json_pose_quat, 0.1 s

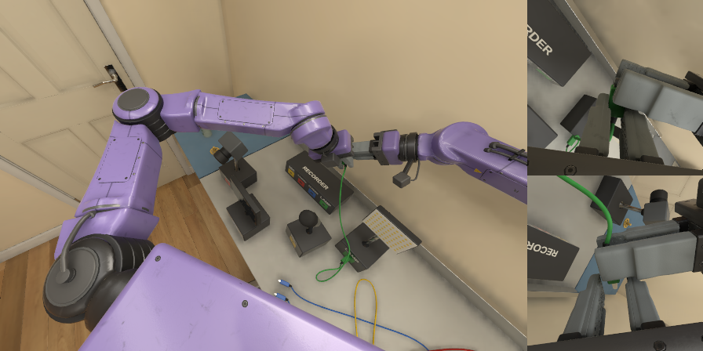R 541 -59 329, 13 82 -56, -36 57 74, 26. L 509 -59 318, 36 -58 -73, 2 -78 62, 16. Base. Camera 118 28 711, 54 22 -81, 38 -92 0
{"right": {"position": [0.541, -0.059, 0.329], "rotation": [0.143, -0.135, 0.874, 0.445], "gripper": 0.026}, "left": {"position": [0.509, -0.059, 0.318], "rotation": [0.324, 0.928, 0.070, 0.171], "gripper": 0.016}, "base": [0.000, 0.000, 0.000]}

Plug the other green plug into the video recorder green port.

{"right": {"position": [0.540, -0.064, 0.332]}, "left": {"position": [0.509, -0.057, 0.317], "rotation": [0.324, 0.928, 0.070, 0.172], "gripper": 0.000}}
